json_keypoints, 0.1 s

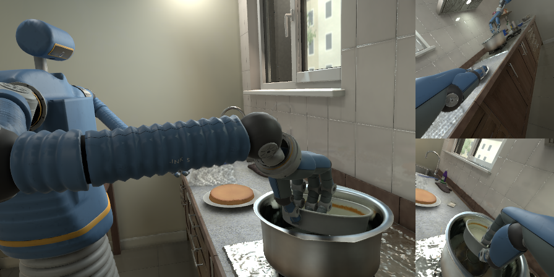R 746 -485 1085, 16 22 -96, 76 59 27, 0, tips 27 63 197, 36 86 200, 7 84 199, -21 93 193. L 364 360 924, 21 -17 -96, -74 62 -27, 46, tips 92 -165 119, 47 -229 154, 7 -245 162, -30 -226 162. Camera 468 -1163 1400, 10 98 -16, 99 -11 -7
{"right": {"points": [726.3, -511.9, 1200.2, 738.2, -490.9, 1082.3, 753.4, -479.1, 1087.6], "thumb": [27.4, 62.5, 197.2], "index": [36.3, 86.5, 200.0], "middle": [7.4, 84.3, 199.0], "ring": [-21.3, 93.5, 192.6]}, "left": {"points": [339.4, 381.2, 1039.7, 340.0, 380.7, 915.3, 388.6, 339.9, 933.1], "thumb": [92.5, -165.2, 118.9], "index": [46.8, -228.8, 154.2], "middle": [7.4, -245.1, 162.0], "ring": [-29.9, -226.3, 161.8]}}

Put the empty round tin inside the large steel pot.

{"right": {"points": [737.0, -502.7, 1170.1, 741.1, -488.4, 1050.6, 756.6, -476.3, 1054.3], "thumb": [30.4, 92.7, 184.9], "index": [35.8, 67.0, 191.9], "middle": [8.1, 75.5, 195.1], "ring": [-21.2, 91.8, 191.8]}, "left": {"points": [339.3, 381.2, 1039.7, 339.9, 380.8, 915.3, 388.6, 339.9, 933.2], "thumb": [92.1, -165.0, 119.1], "index": [46.9, -229.0, 153.9], "middle": [7.3, -245.2, 161.8], "ring": [-30.3, -230.9, 155.1]}}
